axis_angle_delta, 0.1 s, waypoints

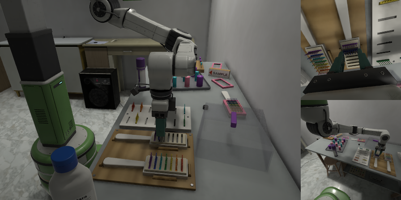R 627 -410 913, 0 0 -100, 0 100 0, 42. Base. Camera 690 -987 1314, -15 88 -45, 99 15 -3

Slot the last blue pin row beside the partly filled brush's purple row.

position: 0.0 0.1 -0.1; rotation: 0.80 0.50 0.33 0.3; gripper: 3.8
base: 0.0 0.0 0.0
